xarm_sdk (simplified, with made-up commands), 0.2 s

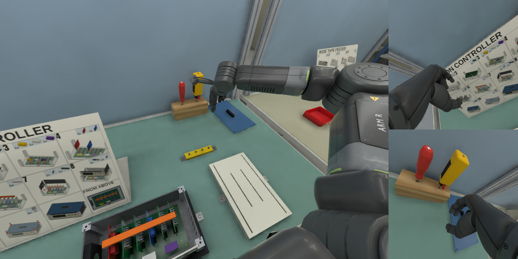R 558 -324 122, 3 -1 -100, 90 -44 3, 28, tips 15 26 124, 23 68 126, 6 69 125, -10 41 66, -21 40 59. L 377 400 273, 0 0 -100, -100 -2 0, 30, tips 15 -15 124, 15 -78 126, 6 -44 74, -10 -40 66, -22 -38 59. Base. Camera 98 -32 502, 65 -29 -70, -38 -92 2
right.set_servo_cartesian([557.7, -324.4, 122.1, 178.5, -0.2, 64.1])
right.set_gripper_position(246)
right.move_thumb(14.9, 25.7, 124.3)
right.move_index(23.4, 68.4, 125.7)
right.move_middle(6.1, 68.6, 125.3)
right.move_ring(-10.1, 40.6, 65.6)
right.move_little(-21.1, 39.6, 59.0)
left.set_servo_cartesian([376.9, 400.4, 273.0, 179.9, 0.0, -88.9])
left.set_gripper_position(270)
left.move_thumb(14.7, -15.5, 124.2)
left.move_index(14.6, -78.2, 125.7)
left.move_middle(5.8, -43.6, 73.8)
left.move_ring(-9.8, -40.3, 66.0)
left.move_little(-21.5, -38.5, 59.1)
base.move(0.0, 0.0, 0.0)

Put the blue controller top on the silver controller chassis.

right.set_servo_cartesian([567.8, -365.9, 117.4, 179.0, -0.1, 47.1])
right.set_gripper_position(247)
right.move_thumb(15.0, 25.5, 124.3)
right.move_index(23.4, 68.5, 125.7)
right.move_middle(6.1, 68.7, 125.3)
right.move_ring(-10.1, 40.6, 65.7)
right.move_little(-21.6, 39.6, 58.3)
left.set_servo_cartesian([377.1, 400.5, 272.9, 179.9, 0.0, -88.9])
left.set_gripper_position(269)
left.move_thumb(14.7, -14.9, 124.2)
left.move_index(14.5, -78.0, 125.7)
left.move_middle(5.8, -44.1, 73.2)
left.move_ring(-9.8, -40.4, 65.9)
left.move_little(-20.9, -38.8, 58.9)
base.move(-0.2, 0.0, 0.0)
